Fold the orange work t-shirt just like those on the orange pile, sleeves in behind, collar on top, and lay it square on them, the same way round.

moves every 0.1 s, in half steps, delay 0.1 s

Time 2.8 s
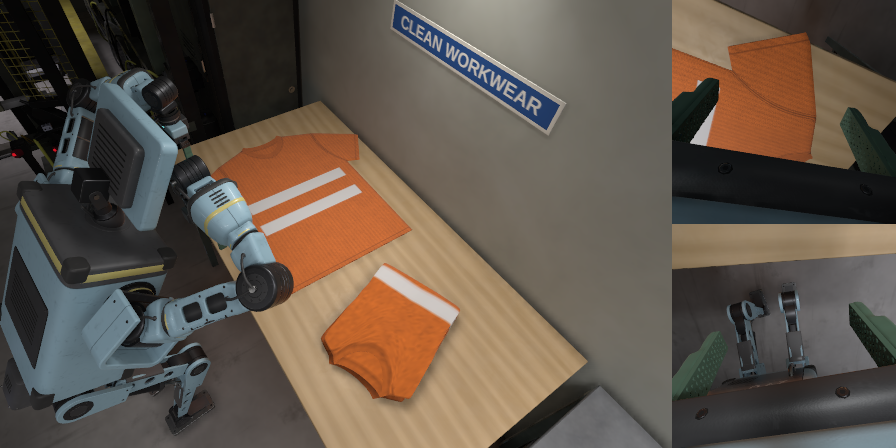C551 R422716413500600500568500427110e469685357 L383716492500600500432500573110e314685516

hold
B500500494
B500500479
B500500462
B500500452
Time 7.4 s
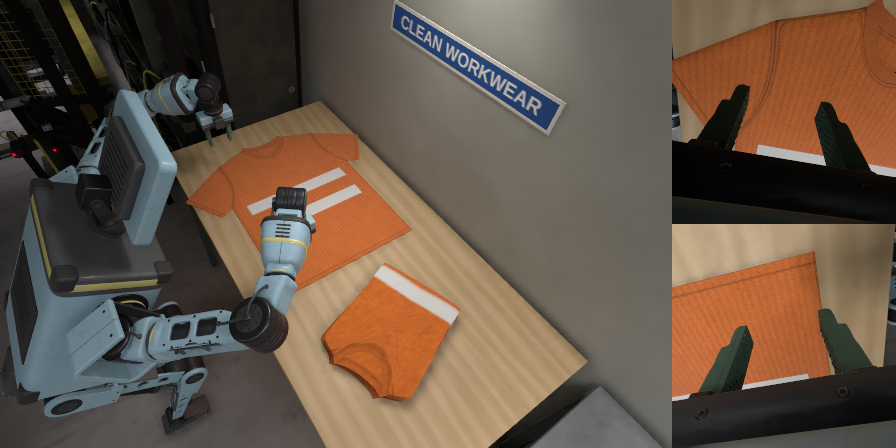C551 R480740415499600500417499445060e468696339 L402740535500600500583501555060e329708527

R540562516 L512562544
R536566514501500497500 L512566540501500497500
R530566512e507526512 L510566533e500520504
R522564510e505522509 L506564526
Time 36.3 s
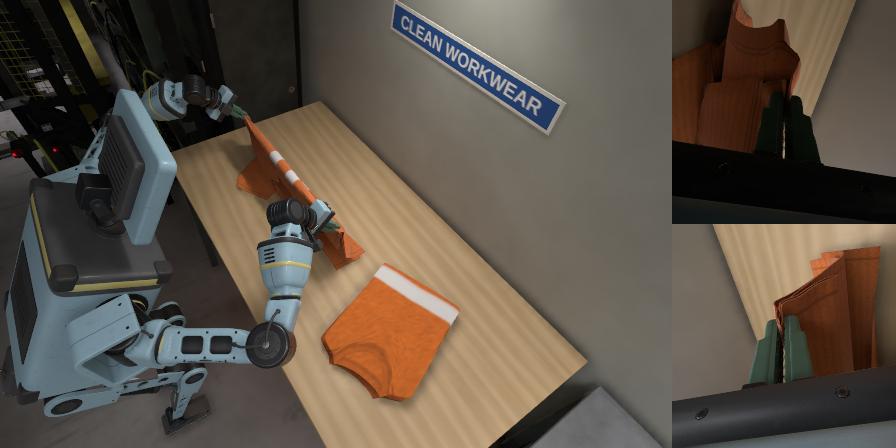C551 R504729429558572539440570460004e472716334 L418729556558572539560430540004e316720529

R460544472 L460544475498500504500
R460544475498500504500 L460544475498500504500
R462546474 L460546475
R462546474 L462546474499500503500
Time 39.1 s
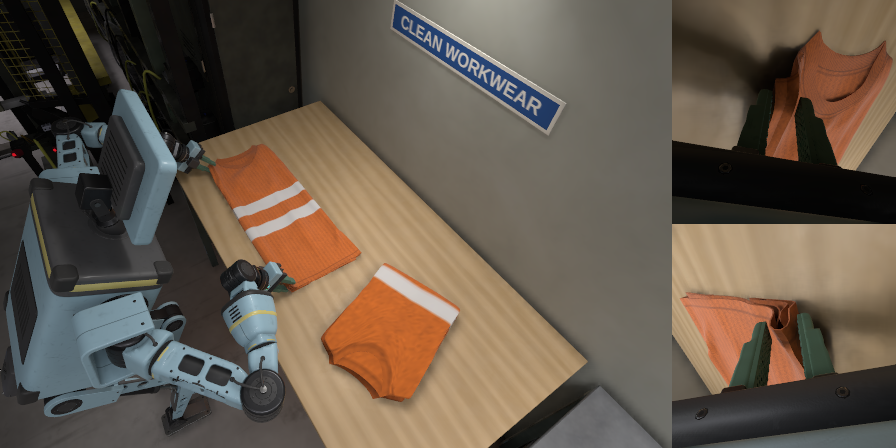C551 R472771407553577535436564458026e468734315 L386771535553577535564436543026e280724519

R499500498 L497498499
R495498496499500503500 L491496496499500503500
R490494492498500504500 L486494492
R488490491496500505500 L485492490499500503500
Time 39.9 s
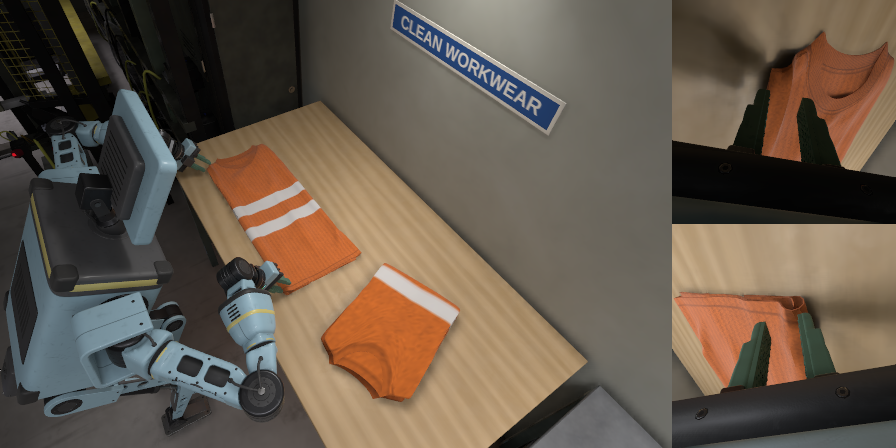C551 R468767404548581533432558455026e468731314 L381767532550580533567440544026e277722518

R487474498494504510504 L499474494496504509504
R485470502496510516500e509474523 L503470494497510515500
R481466507497516518505 L511466491497516518505
R477460511497516518500 L518460487498516520500
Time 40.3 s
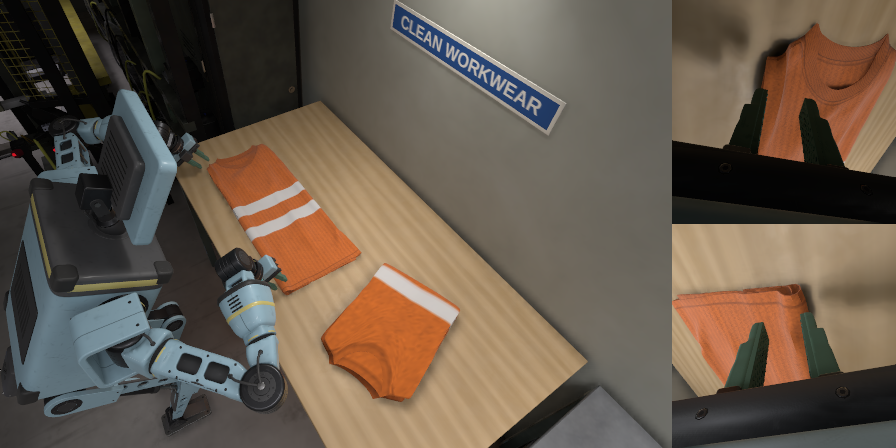C551 R465760404542587527424549458035e470726319 L382760530544585528575448541035e282723520

R474456515497516518504 L525456483498516520504e564500530
R473454518497514518500 L531454482497514518500e570492529
R473456521498512517503e507468544 L533454485497512515503e573492522
R473458521497512515500e504458539 L533458485497512515500
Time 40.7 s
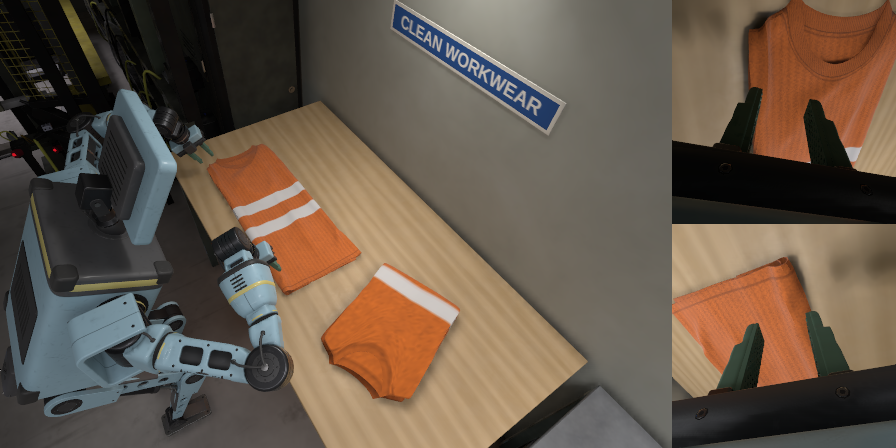C551 R459751408532592521414537466042e472720328 L388750527534591522585460533042e297722526

R476460519498512513500e499446531 L532462488498510513500
R480466517497508511500e499448522 L529466490499508510500
R488476512500506507500 L519476493500506507500
R494490506 L510490497
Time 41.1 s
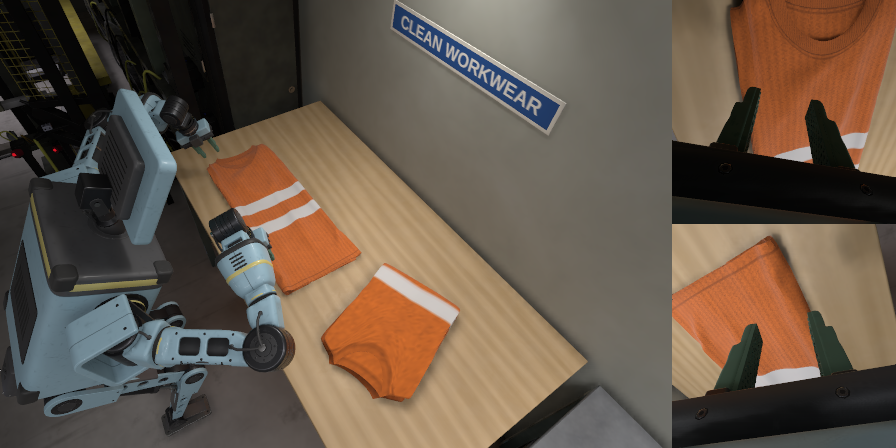C551 R455743411526595517409530472042e472711334 L394743525528594519590467528042e309720528

L502498499500500500503
L500500500500500500500
hold
hold
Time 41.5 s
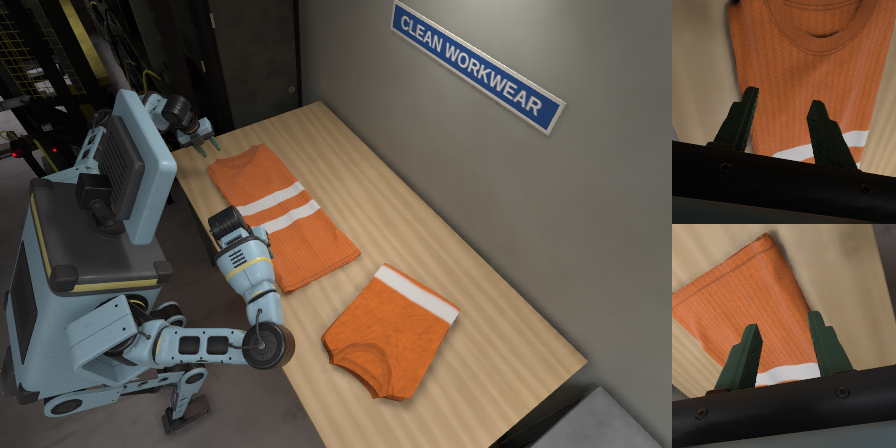C551 R454743412526595517409530472042e472711334 L394743525528594519591468528045e310720529

hold
R495494507499506503504 L511496496499506503500
R487486517499512505507e498472520 L523492489500512504504
R481482523500516507500e495466531 L533488485501516506500
R477480525500518507504e493462532 L536486482500518507504
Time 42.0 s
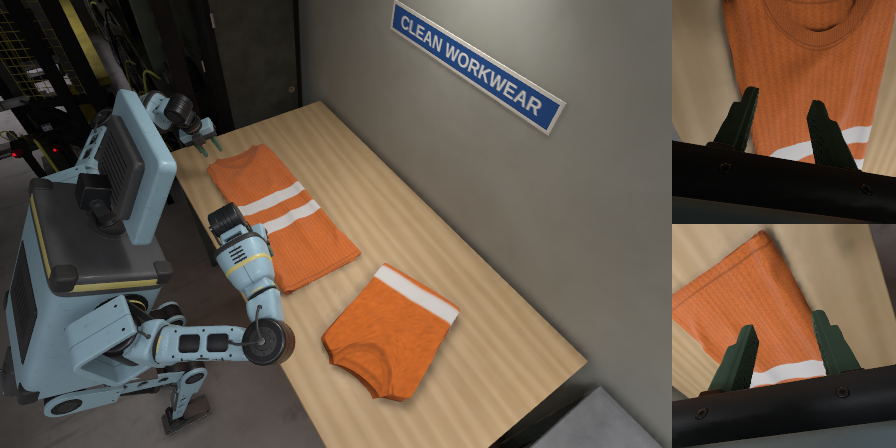C551 R452741414524596515407527477049e471706338 L398742523527595517593470522049e316719529

R475478529500520507500 L541486478501522509500
R474476534501524509504 L545484478501524509504
R470478536502526511500 L549486476499526510500
R467476538502528511505e484466549 L552484474500528512505
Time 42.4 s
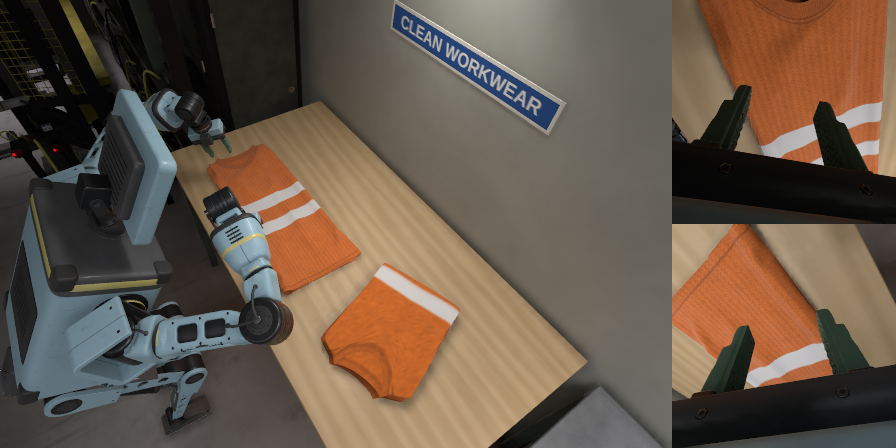C551 R447736420520597512402521493057e469700348 L407738519523597513597476506057e329717528

R465474539500528512500e482462548 L556484472500530512500e566468487
R464474542500530512505e481470551 L555484470502530511505e560454483
R464478545500532512500 L555486470502532511500e559454477
R464482545500532512503 L556490469501532513503e563458473
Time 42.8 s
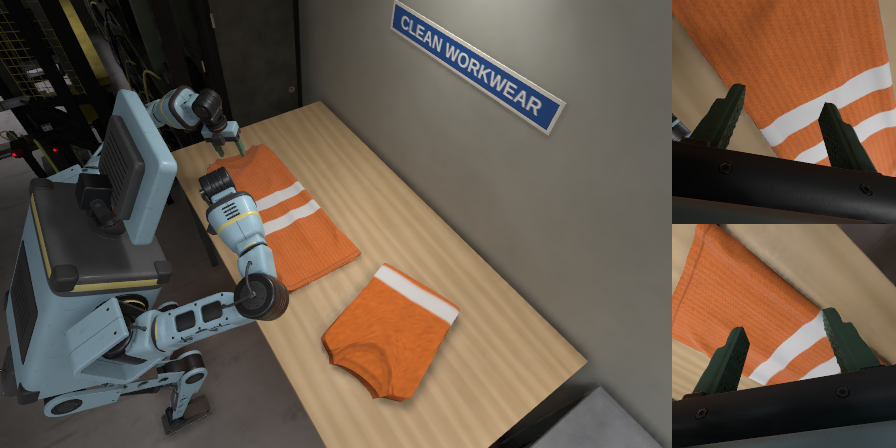C551 R439731429514599508402513516067e465693359 L419735513516598509598486484067e343709525

R464484545500532512500 L558490468500532512500e563468470
R462484546502532511500 L558492468499534510500e567482468
R462486546500534507500 L555492468500534507500e557476467
R464488545499534505500 L553494469499532505500e551476465
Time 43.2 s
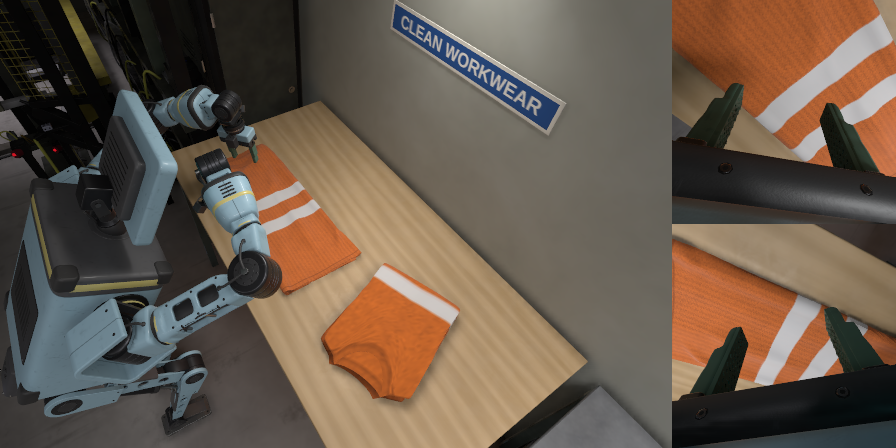C551 R431727439508600505408505539070e460689371 L431733506509599505591494460070e357703517

R464488542499532505500 L553494471498532504500e553486464
R466488541500530504500 L550496471499532505500e554492461
R468492540500530504500 L548496472500530504500e553492460
R469494539500530504500 L545496474499530503500e547492461
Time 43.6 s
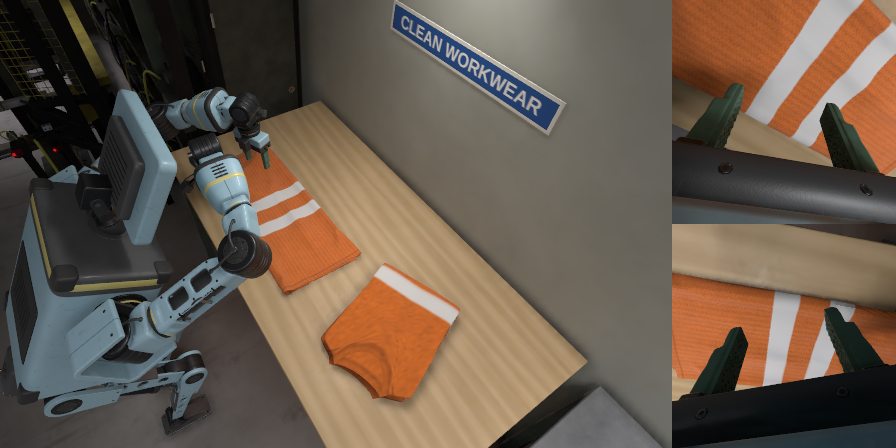C551 R423725448505600502420503560070e453686380 L443732500505600502579497439070e369700509

R470492536500528504500 L541496476498528504500
R471494533499524505500 L537498476498524504500
R476496530499522503500 L534498478499522503500
R478498527499520503500 L531500482499520503500
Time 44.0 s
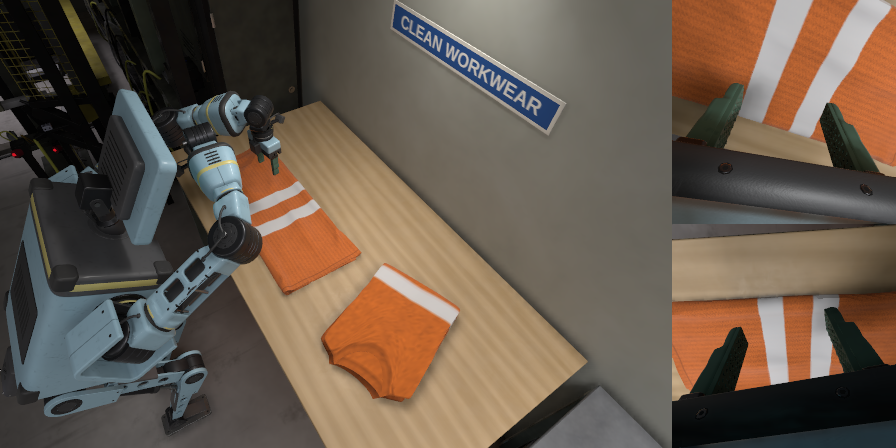C551 R417723456501600500434501575070e447685388 L451731494502600500566499424070e378699500

R481498523499518503500 L526500485499518503500
R485500518499514503500 L520500486501514502500
R492500510501508502500 L511500491501508502500
R498500504 L503500498
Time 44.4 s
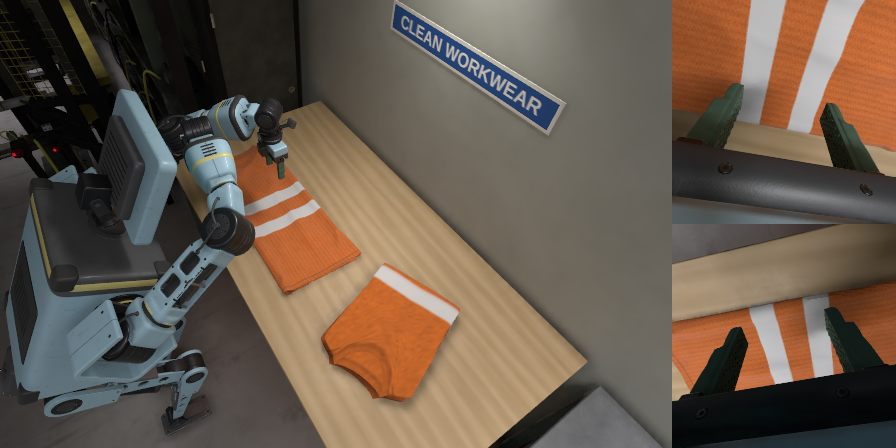C551 R413723461499600500444500583070e444684391 L457731491500600500556500417070e384699494

hold
hold
hold
B501500500
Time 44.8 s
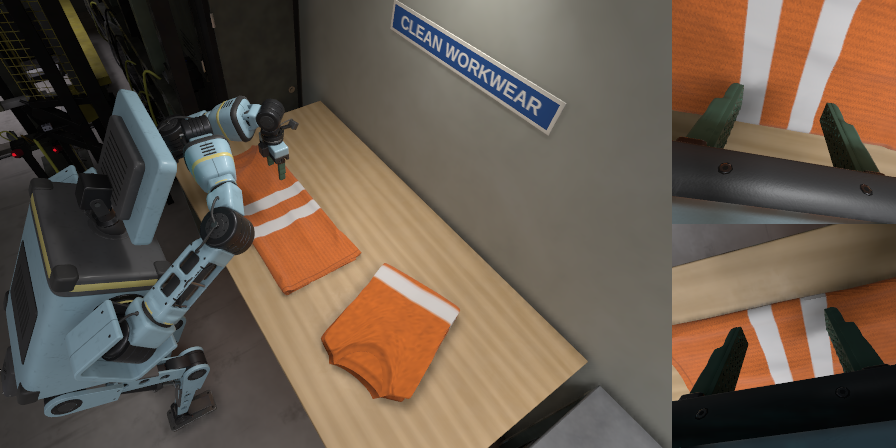C551 R413723461499600500444500583070e444684391 L457731491500600500556500417070e384699494

B510500500
B525500500
B538500500
B544500500
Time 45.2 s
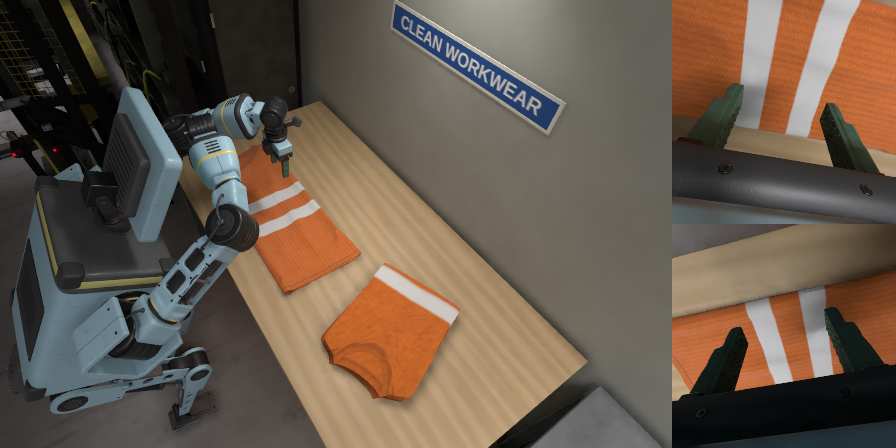C551 R420723466500600500444499583070e451684396 L464730496500600500556500417070e391699499

B540500500
B527500500
hold
hold
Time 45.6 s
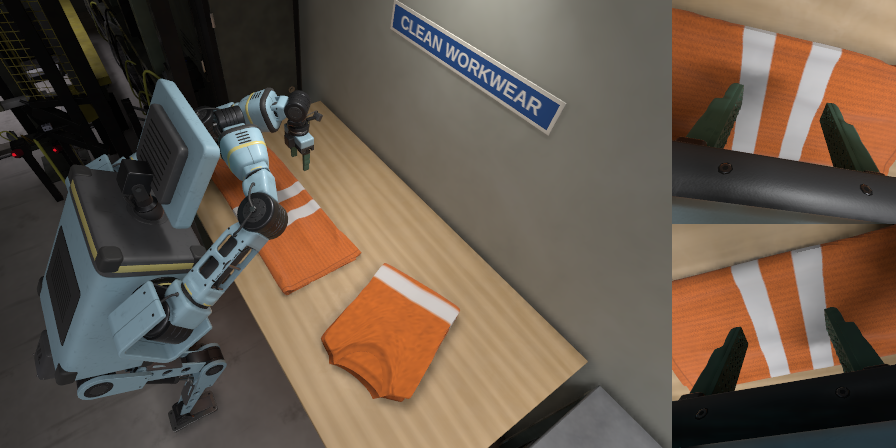C551 R432724473499600500444499583070e462684403 L476732504499600500556500417070e402699506

hold
hold
hold
hold
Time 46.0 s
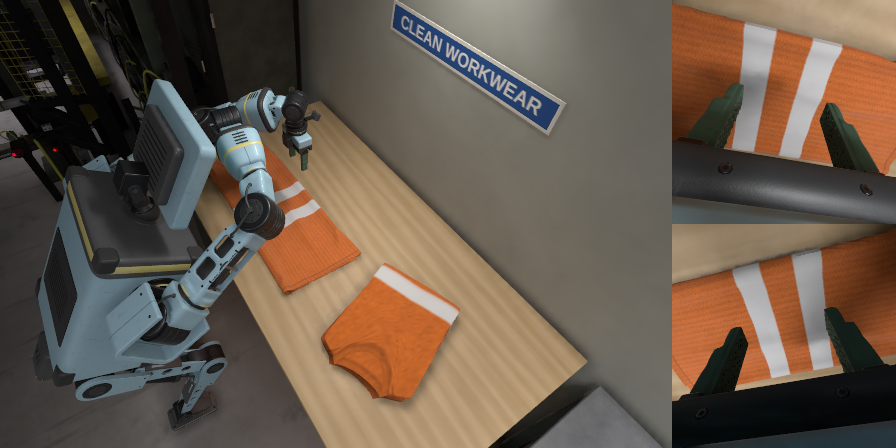C551 R430723472499600500444499583070e461684403 L474731503500600500556500417070e401699505

hold
R500506500 L499506498
R500516500 L500514500
R502530499 L501524502
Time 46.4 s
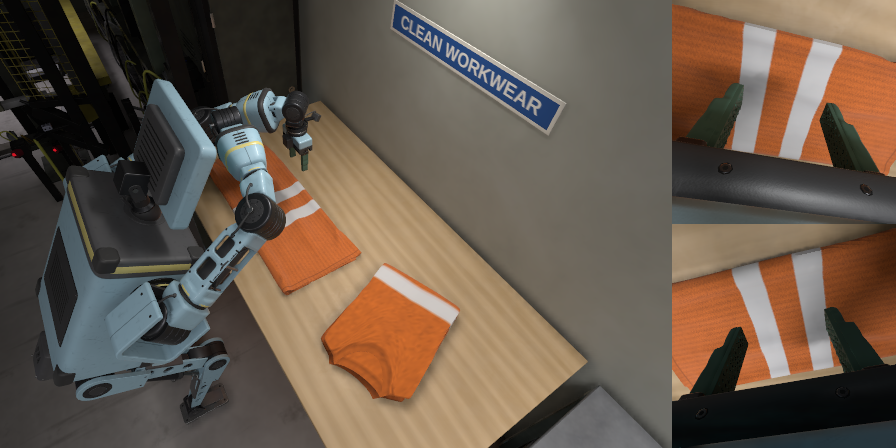C551 R430725472499600500444500583070e462685403 L474732503500600500556500417070e401700506

R503538501 L500532500
R503548501 L501542497
R503556501 L501548497
R502564499 L500552500
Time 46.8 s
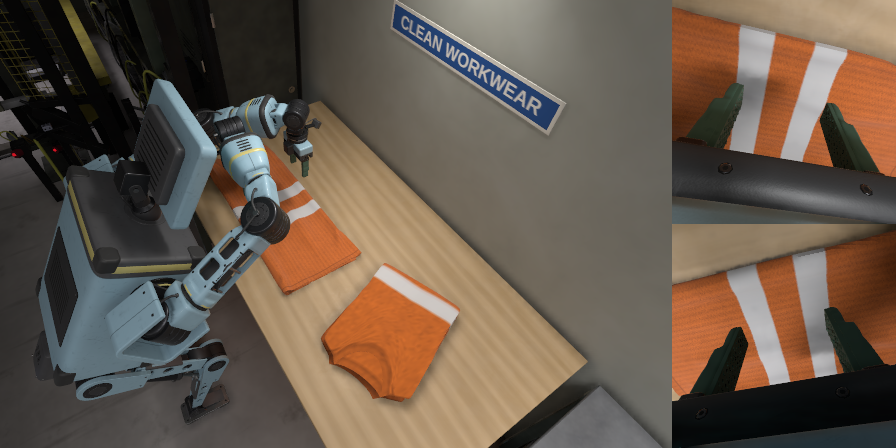C551 R431735472499600500444500583070e464690403 L474741503500600500555500417070e400705509

R502568499 L500556500
R503572501 L500560500
R503572501 L502560499e491526512
R503570498 L501560497
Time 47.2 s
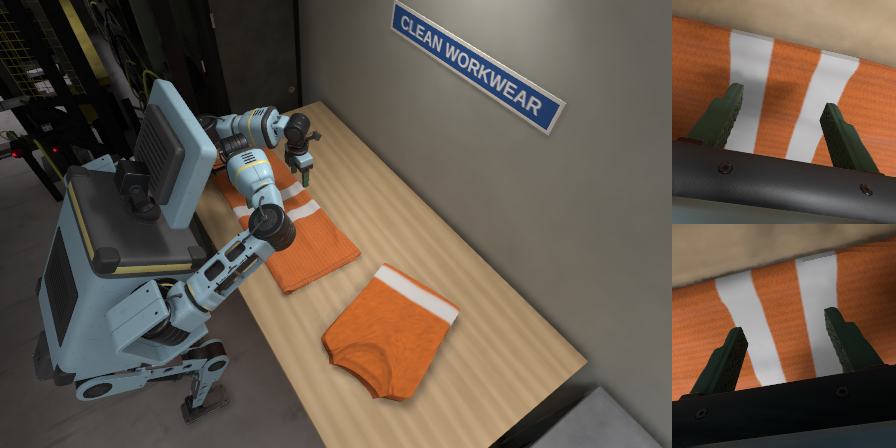C551 R431751472499600500444500583070e468697404 L474754503500600500555500417070e399711512

R503568498 L501558497
R503564501499502498500 L499556498
R503560501 L500550500
R502552499 L500544500
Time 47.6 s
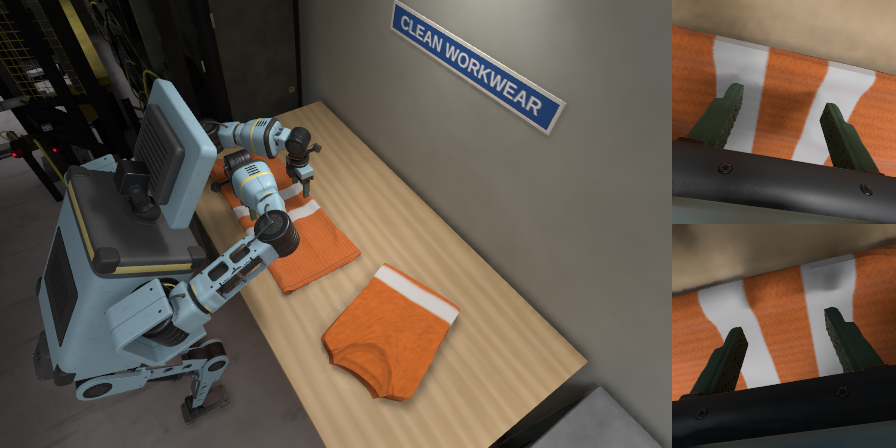C551 R432765472500600499445501584070e469704405 L474766502500600500555500417070e399718513

R502542499 L502534499
R502530499 L500526500
R500520500 L499516498
R500510500 L499508498
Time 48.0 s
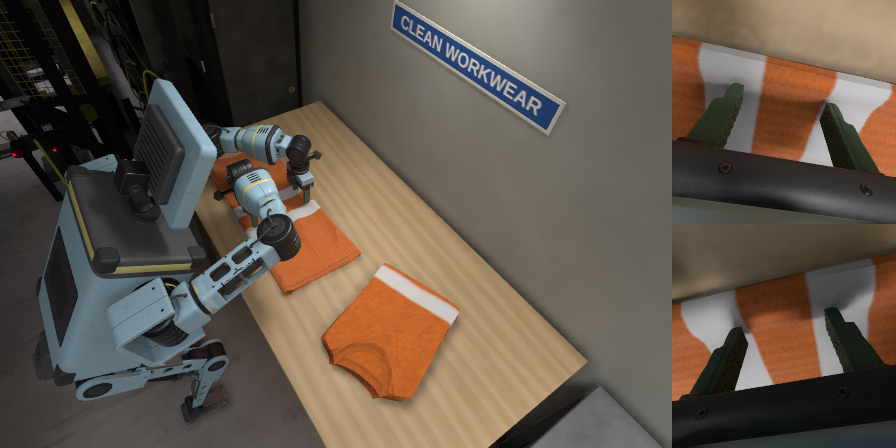C551 R432772472500600500445500583070e470708405 L474772502500600500555500417070e399721514

L500502500
hold
hold
R500500500 L500502500
R500504500 L500504500
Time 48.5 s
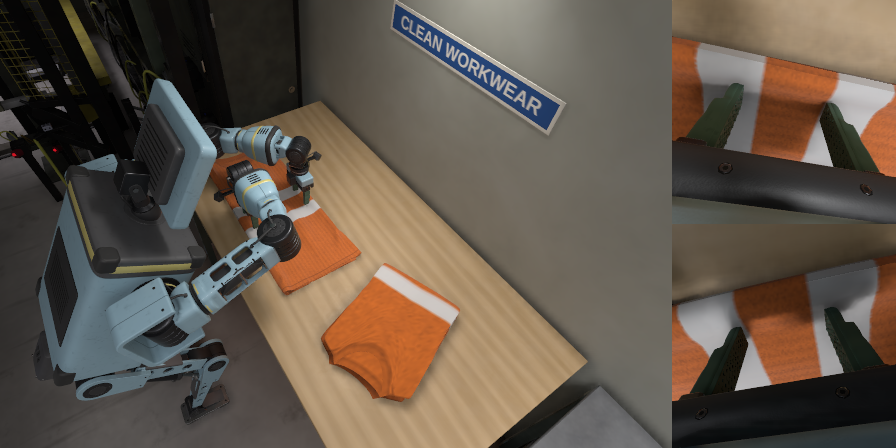C551 R432772472500600500445500583070e470708405 L474772502500600500555500417070e399721514

R500506500 L500506500
R500508500 L500508500
R500508500 L500508500
R500508500 L500508500
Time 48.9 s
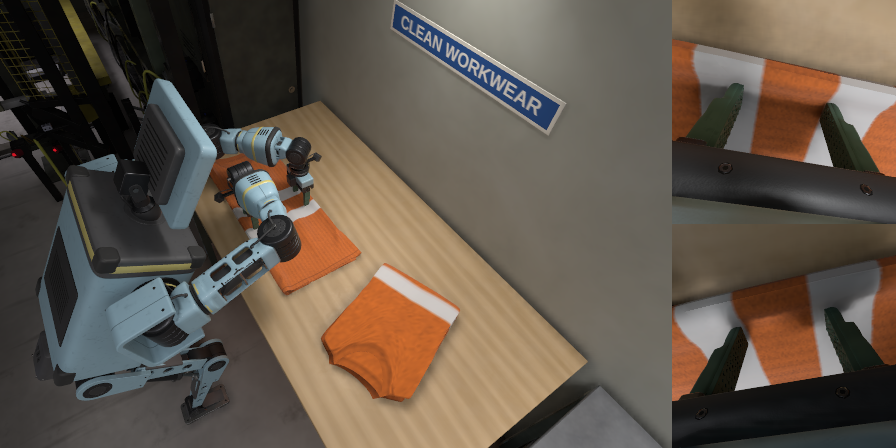C551 R432774472500600500445500583070e470709405 L474774502500600500555500417070e399722514

R500506500 L500506500
R500506500 L500508500
R500508500 L500508500
R501508502 L500508500
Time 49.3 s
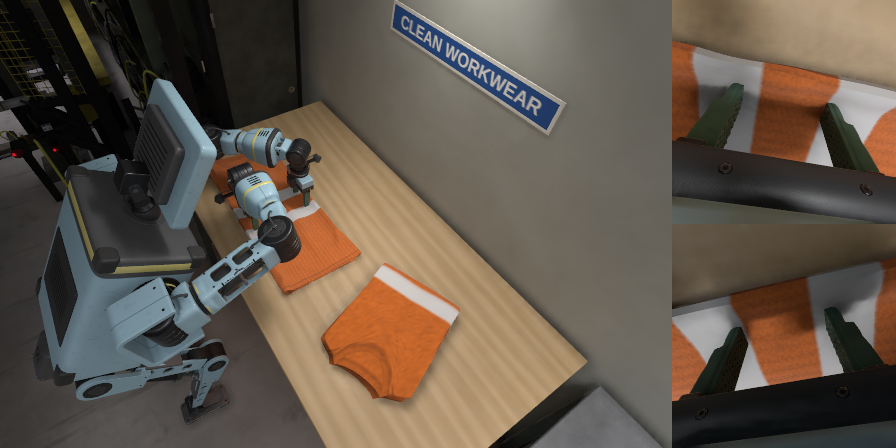C551 R432775472500600500445500583070e470710405 L474775502500600500555500417070e399723514

R501508502
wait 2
R500506500500500500490 L500506500500500500490
R500506500500500500490 L500508500500500500490
hold
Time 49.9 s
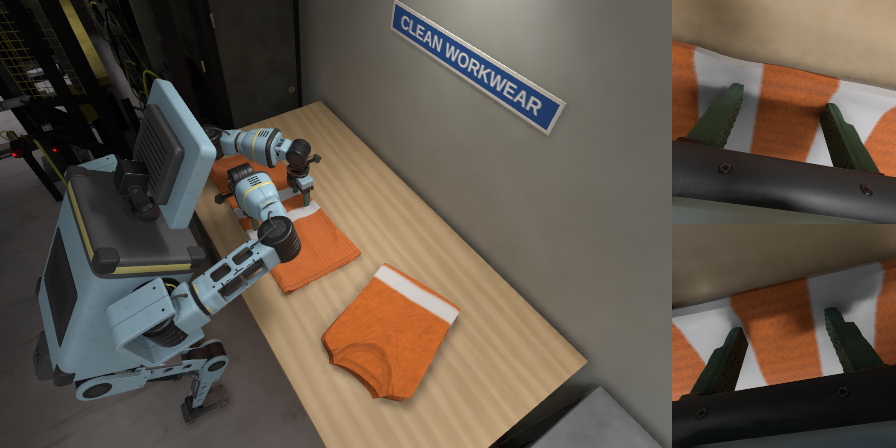C551 R432775472500600500445500583061e470710405 L474775502500600501555500417061e399723514

hold
R501508502500500500491 L500508500498500501492
hold
hold
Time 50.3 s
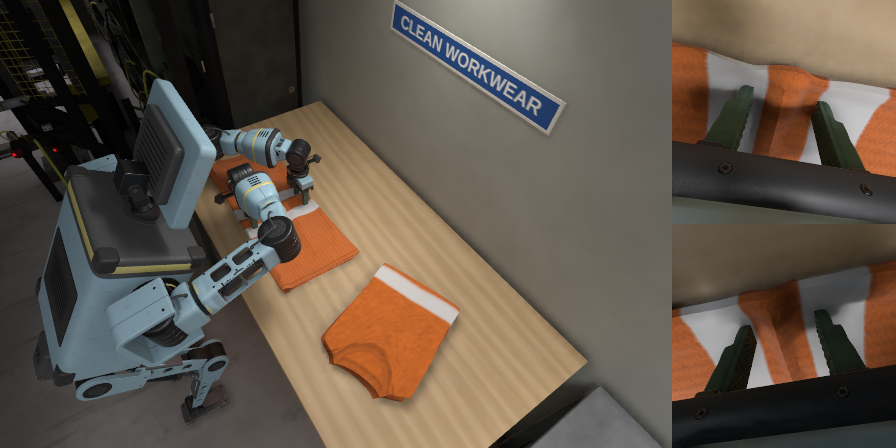C551 R432775472500600500445500583052e470710405 L474775502500600500555500417053e399723514

R502506499
R502506499500500500492 L500510500500500500490
L500508500500500500490
R500508500
